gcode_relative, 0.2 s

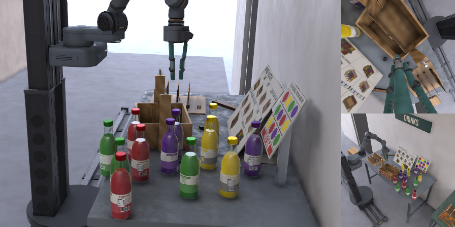R 509 -214 216, 3 -11 -99, -99 -14 -1, 28. Base. Camera 621 -2045 660, -7 95 -31, 100 8 3

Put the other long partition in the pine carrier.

G91 G1 X6.8 Y52.5 Z7.7 A0.9 B0.4 C-1.2 S28.5
